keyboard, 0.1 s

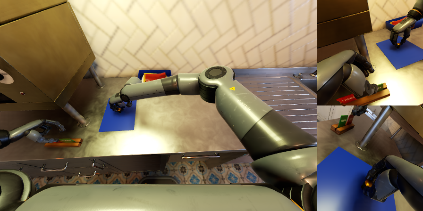R -246 527 389, -10 100 0, -99 -10 9, 15, tips 16 31 123, 25 63 125, 6 60 124, -13 56 121. L -455 455 194, 41 91 3, 6 0 -100, 30, tips 17 -23 124, 26 -70 124, 6 -70 124, -13 -40 67. Base. Head 0 52. Camera 1467, 0 78 62, 100 0 0

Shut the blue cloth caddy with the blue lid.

R> r9 x14
